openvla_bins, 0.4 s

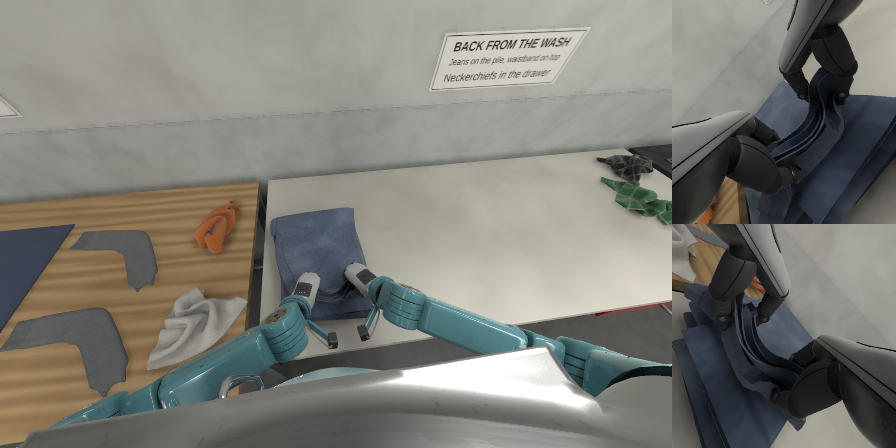R 48 171 640, -6 48 88, -52 -76 38, 5, tips 15 40 123, 22 60 125, 4 60 125. L -63 191 624, -1 47 88, -13 87 -47, 8, tips 17 -36 124, 21 -59 126, 4 -58 125. Base. Head -8 52. Camera 1524, 0 -62 -79

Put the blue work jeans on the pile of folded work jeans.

128 129 128 121 135 133 0 126 114 135 128 139 133 127 133 130 128 129 128 121 126 122 26 125 151 137 129 112 134 128 119 131 128 128 128 128 128
